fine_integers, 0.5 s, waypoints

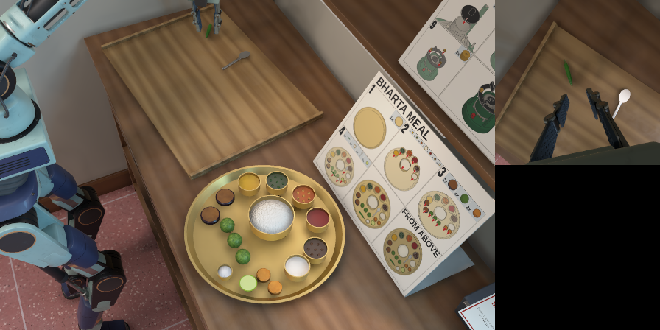R 630 287 83, 7 14 -99, 83 -56 -2, 43. Base. Camera 181 -1020 1151, 25 56 -79, 91 -41 -1
63047,28719,8287,-26870,-14260,-1995,4277,0,0,0

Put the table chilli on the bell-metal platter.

65070,34170,7887,-26733,-14499,-2169,4277,9,3,3
